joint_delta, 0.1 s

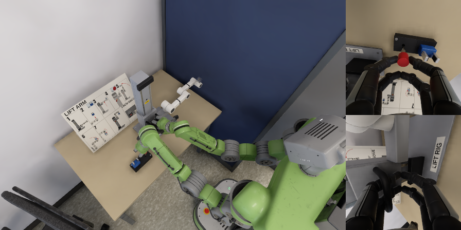R joints -40 29 36 61 7 -97 -126, 670 168 873, 75 13 -65, -64 -11 -76, 0, tips 18 -11 146, 18 2 144, -18 2 144, -18 -10 146. L joints 12 7 77 45 121 145 34, 599 310 850, 29 7 -96, -24 97 0, 17, tips 18 16 147, 18 -17 147, -18 -11 142, -18 0 140. Torso joints 490. Base. Camera 164 486 1860, 41 -37 -83, -65 -76 2

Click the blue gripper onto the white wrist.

R495481501515489507499500t500506498i500498499m500497498r500509497 L500498503500499502499484t500477489i502534482m500514493r500488493 B500500500
